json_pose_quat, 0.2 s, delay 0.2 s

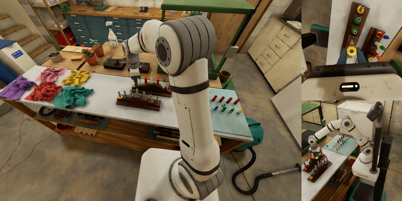R 516 314 220, 0 0 -100, 95 31 0, 29. Base. Camera -1 159 707, 62 7 -79, 11 -99 0
{"arm": {"position": [0.516, 0.314, 0.220], "rotation": [0.001, -0.586, -0.810, 0.000], "gripper": 0.029}, "base": [0.000, 0.000, 0.000]}

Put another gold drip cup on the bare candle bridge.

{"arm": {"position": [0.516, 0.312, 0.186], "gripper": 0.000}}
